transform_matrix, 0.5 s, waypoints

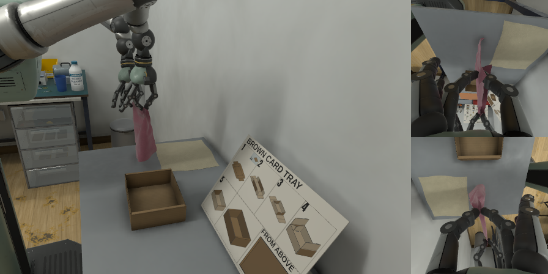R 448 -41 282, -1 0 -100, -100 3 1, 1, tips 0 -9 146, 23 83 143, 0 9 149, -23 78 145. L 437 128 229, 1 -38 -92, 100 -3 2, 0, tips 0 8 146, 23 -78 145, 0 -7 148, -23 -78 145. Base. Camera 228 -1029 670, 39 80 -45, 91 -40 8
right matrix: -0.030 -1.000 -0.010 0.448 -1.000 0.030 0.000 -0.041 0.000 0.010 -1.000 0.282; gripper: 0.001; thumb: 0.000 -0.009 0.146; index: 0.023 0.083 0.143; middle: 0.000 0.009 0.149; ring: -0.023 0.078 0.145
left matrix: 0.034 0.999 0.007 0.437 0.924 -0.029 -0.381 0.128 -0.381 0.019 -0.924 0.229; gripper: 0.000; thumb: 0.000 0.008 0.146; index: 0.023 -0.078 0.145; middle: 0.000 -0.007 0.148; ring: -0.023 -0.078 0.145
base: 0.000 0.000 0.000

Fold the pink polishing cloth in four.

right matrix: -0.030 -1.000 -0.002 0.461 -1.000 0.030 -0.002 -0.045 0.002 0.002 -1.000 0.275; gripper: 0.000; thumb: 0.000 0.002 0.141; index: 0.023 0.089 0.140; middle: 0.000 -0.008 0.141
left matrix: 0.033 0.999 0.003 0.458 0.988 -0.032 -0.154 0.133 -0.153 0.008 -0.988 0.272; thumb: 0.000 -0.002 0.141; index: 0.023 -0.079 0.145; middle: 0.000 0.008 0.141
